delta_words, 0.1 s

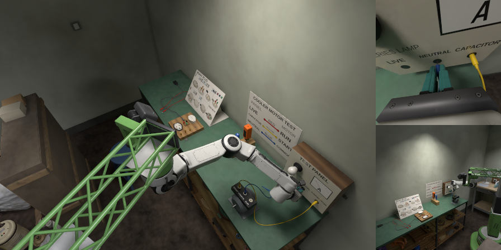R 491 1199 590, 67 65 36, 47 0 -88, 11. Base. Camera 1336, -7 72 69, 99 10 0

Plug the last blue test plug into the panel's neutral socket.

R right 5 up 1 away 3 close 11 B500500500
